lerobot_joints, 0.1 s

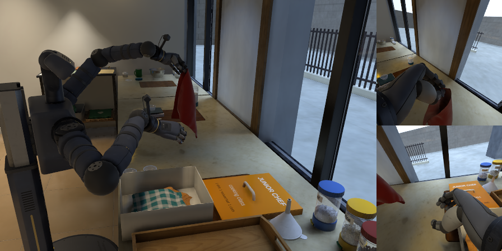R joints 95 89 -77 141 61 -60 109, 467 -255 236, 43 59 -68, 84 -54 5, 40, tips 15 19 124, 21 74 126, 4 75 126, -13 75 122, -28 77 109. L joints 133 14 -103 75 72 -74 121, 672 16 452, 59 -41 -70, -69 -71 -17, 0, tips 15 -33 123, 22 -46 124, 4 -45 125, -13 -47 122, -28 -48 110. Torso joints 559. Base. Camera -43 -1274 707, 46 81 -35, 87 -49 1
{"right_j1.pos": 95.1, "right_j2.pos": 88.8, "right_j3.pos": -76.6, "right_j4.pos": 140.7, "right_j5.pos": 61.3, "right_j6.pos": -59.6, "right_j7.pos": 109.4, "right_grip.pos": 42, "right_thumb_x.pos": 14.6, "right_thumb_y.pos": 19.2, "right_thumb_z.pos": 124.3, "right_index_x.pos": 21.1, "right_index_y.pos": 74.5, "right_index_z.pos": 125.6, "right_middle_x.pos": 4.3, "right_middle_y.pos": 74.6, "right_middle_z.pos": 125.8, "right_ring_x.pos": -12.8, "right_ring_y.pos": 75.2, "right_ring_z.pos": 121.9, "right_little_x.pos": -27.7, "right_little_y.pos": 77.4, "right_little_z.pos": 109.3, "left_j1.pos": 132.7, "left_j2.pos": 13.7, "left_j3.pos": -103.1, "left_j4.pos": 74.8, "left_j5.pos": 72.2, "left_j6.pos": -73.5, "left_j7.pos": 121.5, "left_grip.pos": 0, "left_thumb_x.pos": 14.6, "left_thumb_y.pos": -33.2, "left_thumb_z.pos": 123.2, "left_index_x.pos": 21.5, "left_index_y.pos": -45.8, "left_index_z.pos": 124.0, "left_middle_x.pos": 3.8, "left_middle_y.pos": -44.7, "left_middle_z.pos": 124.5, "left_ring_x.pos": -12.8, "left_ring_y.pos": -46.6, "left_ring_z.pos": 121.7, "left_little_x.pos": -27.8, "left_little_y.pos": -48.4, "left_little_z.pos": 109.6, "t1.pos": 558.9, "forward.pos": 0.0, "left.pos": 0.0, "turn_left.pos": 0.0}

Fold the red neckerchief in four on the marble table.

{"right_j1.pos": 96.2, "right_j2.pos": 81.3, "right_j3.pos": -79.8, "right_j4.pos": 142.7, "right_j5.pos": 51.6, "right_j6.pos": -65.4, "right_j7.pos": 123.0, "right_grip.pos": 42, "right_thumb_x.pos": 14.7, "right_thumb_y.pos": 19.0, "right_thumb_z.pos": 124.3, "right_index_x.pos": 21.1, "right_index_y.pos": 74.5, "right_index_z.pos": 125.6, "right_middle_x.pos": 4.3, "right_middle_y.pos": 74.7, "right_middle_z.pos": 125.7, "right_ring_x.pos": -12.8, "right_ring_y.pos": 74.2, "right_ring_z.pos": 121.9, "right_little_x.pos": -27.7, "right_little_y.pos": 76.4, "right_little_z.pos": 109.3, "left_j1.pos": 133.0, "left_j2.pos": 10.4, "left_j3.pos": -104.3, "left_j4.pos": 72.5, "left_j5.pos": 71.8, "left_j6.pos": -77.9, "left_j7.pos": 125.0, "left_grip.pos": 0, "left_thumb_x.pos": 16.0, "left_thumb_y.pos": -43.3, "left_thumb_z.pos": 120.3, "left_index_x.pos": 20.2, "left_index_y.pos": -39.1, "left_index_z.pos": 121.0, "left_middle_x.pos": 4.2, "left_middle_y.pos": -42.6, "left_middle_z.pos": 123.4, "left_ring_x.pos": -12.8, "left_ring_y.pos": -46.6, "left_ring_z.pos": 121.7, "left_little_x.pos": -27.7, "left_little_y.pos": -48.4, "left_little_z.pos": 109.6, "t1.pos": 562.0, "forward.pos": 0.0, "left.pos": 0.0, "turn_left.pos": 0.0}
